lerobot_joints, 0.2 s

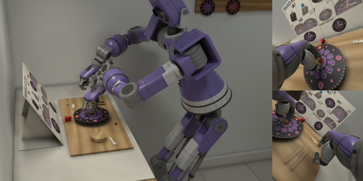R joints 48 74 -41 122 49 -52 35, 449 -277 86, 0 0 -100, 97 26 0, 13, tips 17 27 106, 17 67 108, 6 44 74, -10 40 66. L joints 82 3 -84 94 22 -107 105, 466 -78 57, 0 -1 -100, -91 -42 0, 26, tips 15 -26 124, 24 -67 125, 7 -67 125, -10 -40 66. Torso joints 443. Base. Camera 727 1611 921, -26 -88 -40, -96 27 3
{"right_j1.pos": 47.7, "right_j2.pos": 74.3, "right_j3.pos": -40.7, "right_j4.pos": 122.3, "right_j5.pos": 48.5, "right_j6.pos": -52.1, "right_j7.pos": 34.8, "right_grip.pos": 13, "right_thumb_x.pos": 17.3, "right_thumb_y.pos": 27.3, "right_thumb_z.pos": 106.1, "right_index_x.pos": 17.3, "right_index_y.pos": 66.9, "right_index_z.pos": 107.6, "right_middle_x.pos": 6.4, "right_middle_y.pos": 43.6, "right_middle_z.pos": 74.2, "right_ring_x.pos": -9.8, "right_ring_y.pos": 40.2, "right_ring_z.pos": 66.1, "left_j1.pos": 81.7, "left_j2.pos": 3.0, "left_j3.pos": -83.9, "left_j4.pos": 93.5, "left_j5.pos": 21.6, "left_j6.pos": -107.1, "left_j7.pos": 105.1, "left_grip.pos": 27, "left_thumb_x.pos": 14.9, "left_thumb_y.pos": -26.4, "left_thumb_z.pos": 124.4, "left_index_x.pos": 23.9, "left_index_y.pos": -67.2, "left_index_z.pos": 125.0, "left_middle_x.pos": 6.6, "left_middle_y.pos": -67.5, "left_middle_z.pos": 124.7, "left_ring_x.pos": -10.0, "left_ring_y.pos": -40.4, "left_ring_z.pos": 66.1, "t1.pos": 443.3, "forward.pos": 0.0, "left.pos": 0.0, "turn_left.pos": 0.0}

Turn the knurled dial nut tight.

{"right_j1.pos": 47.6, "right_j2.pos": 74.4, "right_j3.pos": -40.7, "right_j4.pos": 122.3, "right_j5.pos": 48.6, "right_j6.pos": -52.0, "right_j7.pos": 34.8, "right_grip.pos": 14, "right_thumb_x.pos": 17.0, "right_thumb_y.pos": 26.8, "right_thumb_z.pos": 106.6, "right_index_x.pos": 16.9, "right_index_y.pos": 66.9, "right_index_z.pos": 107.6, "right_middle_x.pos": 6.3, "right_middle_y.pos": 43.7, "right_middle_z.pos": 74.9, "right_ring_x.pos": -9.8, "right_ring_y.pos": 40.2, "right_ring_z.pos": 66.7, "left_j1.pos": 81.8, "left_j2.pos": 2.9, "left_j3.pos": -84.1, "left_j4.pos": 93.2, "left_j5.pos": 21.6, "left_j6.pos": -107.2, "left_j7.pos": 104.7, "left_grip.pos": 27, "left_thumb_x.pos": 14.8, "left_thumb_y.pos": -26.2, "left_thumb_z.pos": 124.4, "left_index_x.pos": 23.9, "left_index_y.pos": -66.8, "left_index_z.pos": 125.0, "left_middle_x.pos": 6.6, "left_middle_y.pos": -67.5, "left_middle_z.pos": 124.7, "left_ring_x.pos": -10.0, "left_ring_y.pos": -40.5, "left_ring_z.pos": 65.5, "t1.pos": 443.3, "forward.pos": -0.1, "left.pos": -0.1, "turn_left.pos": 0.0}
